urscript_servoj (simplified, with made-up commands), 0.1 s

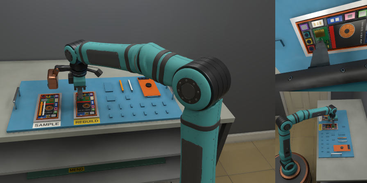R joints -38 5 102 -3 69 -55, 584 398 37, 9 1 -100, -99 -7 -9, 0. Camera -384 334 710, 82 -17 -55, -15 -99 8
servoj([-0.6676, 0.0928, 1.7725, -0.0538, 1.1988, -0.9548])
rq_move(255)

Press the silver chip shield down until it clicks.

servoj([-0.6491, 0.1227, 1.7407, -0.0012, 1.2734, -0.9905])
